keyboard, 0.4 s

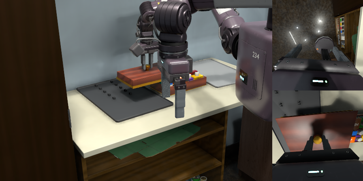R 35 535 1582, -1 100 0, 85 1 53, 30. L 76 351 757, 0 100 0, -18 0 98, 110. Base. Camera 682, -1 39 92, 100 4 0

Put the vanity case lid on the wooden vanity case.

R> d93 f2 w30 x30 L> s1
